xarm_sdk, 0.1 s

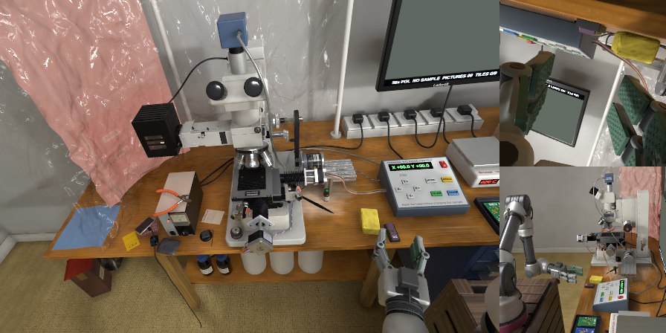R 475 315 61, 96 -28 -6, 29 96 5, 63. Camera 110 580 663, 74 10 -67, 3 -99 -12
arm.set_servo_cartesian([474.7, 315.4, 61.1, 139.1, 85.2, 122.6])
arm.set_gripper_position(477)

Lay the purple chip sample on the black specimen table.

arm.set_servo_cartesian([475.3, 314.0, 56.6, 176.9, 86.7, 161.8])
